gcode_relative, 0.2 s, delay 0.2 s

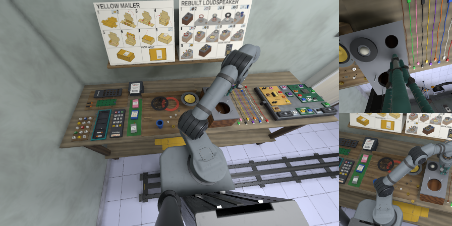R 524 -305 979, 0 0 -100, 50 -87 0, 16. Base. Camera 6 163 1612, 52 -5 -85, -10 -100 0

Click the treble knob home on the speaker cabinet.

G91 G1 X-0.5 Y0.1 Z-7.4 A0.0 B0.0 C0.0 S0.0
